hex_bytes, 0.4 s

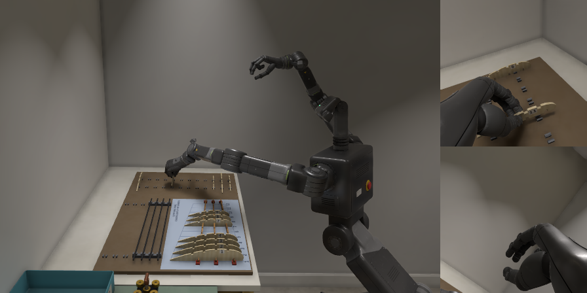R 167 222 1787, -70 71 -12, -70 -71 -12, 14, tips 15 32 125, 23 62 125, 7 61 125, -10 40 66, -22 40 59. L -212 753 1848, -7 90 43, 100 7 3, 0, tips 15 -41 125, 23 -55 125, 6 -54 126, -10 -43 56, -22 -42 51. Base. Camera 820, 1 31 95, 100 -4 0

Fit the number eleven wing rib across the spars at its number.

80F805801800800800D938008008008008008008008008008008008008008008005ACA115165F483EC46FFF800800800800800800800800800800800800800800800800800800
